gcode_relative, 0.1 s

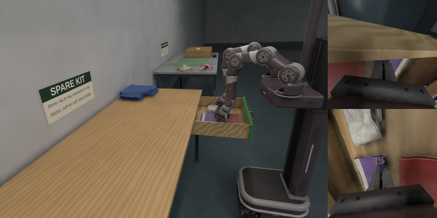R 425 -243 699, 42 -6 -91, -91 -1 -42, 9. L 426 -13 702, 37 -20 -91, 93 5 37, 8. Base. Camera 437 1386 1401, 24 -89 -38, -97 -24 -5

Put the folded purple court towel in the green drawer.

T1 G91 G1 X-0.5 Y-0.2 Z0.1 A0.0 B0.0 C0.0 S5.8
T2 G91 G1 X-0.3 Y-0.2 Z-0.1 A0.0 B0.0 C0.0 S4.3
